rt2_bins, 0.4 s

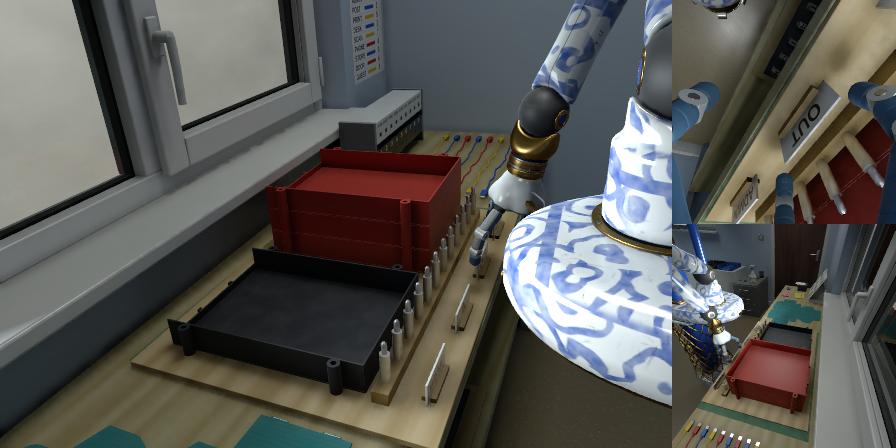R 273 -223 55, 21 0 -98, 98 0 21, 113, tips 0 -65 147, 56 32 147, -56 33 147. Base. Camera 152 642 519, 41 -81 -42, -90 -42 -8

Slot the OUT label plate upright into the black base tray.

0 127 129 116 128 128 128 51 128 128 128 128 128 128 128 128 128 128 128 128
